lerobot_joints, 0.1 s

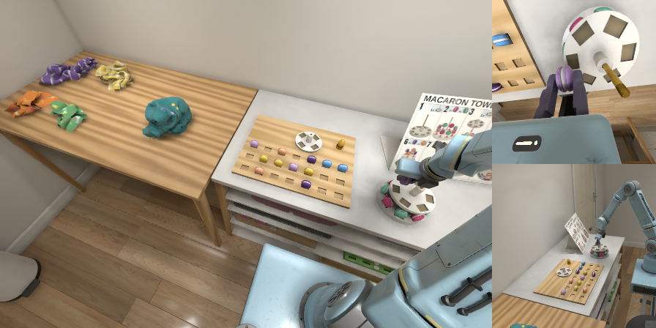R joints 33 29 13 120 -7 21 153, 504 -167 143, 25 0 -97, 1 -100 0, 24. Torso joints 535. Base. Camera 8 209 712, 54 20 -82, 34 -94 0
{"j1.pos": 32.7, "j2.pos": 29.1, "j3.pos": 12.6, "j4.pos": 119.7, "j5.pos": -7.3, "j6.pos": 21.4, "j7.pos": 153.5, "grip.pos": 33, "t1.pos": 535.0, "forward.pos": 0.0, "left.pos": 0.0, "turn_left.pos": 0.0}

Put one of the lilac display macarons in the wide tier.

{"j1.pos": 32.2, "j2.pos": 30.3, "j3.pos": 10.9, "j4.pos": 119.6, "j5.pos": -5.0, "j6.pos": 19.6, "j7.pos": 151.8, "grip.pos": 25, "t1.pos": 535.1, "forward.pos": 0.0, "left.pos": -0.2, "turn_left.pos": 0.0}
